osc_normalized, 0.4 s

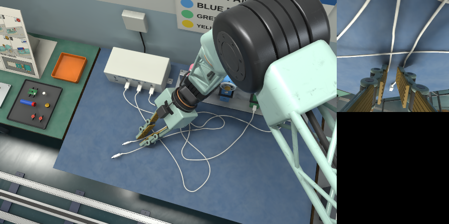R 712 -480 29, 55 45 -70, -63 78 0, 23. Base. Camera 480 -255 1060, 15 -31 -94, -97 -21 -9

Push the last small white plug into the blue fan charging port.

[-0.040, 0.173, 0.088, 0.009, -0.030, -0.095, 0.74, 0.000, 0.000, 0.000]
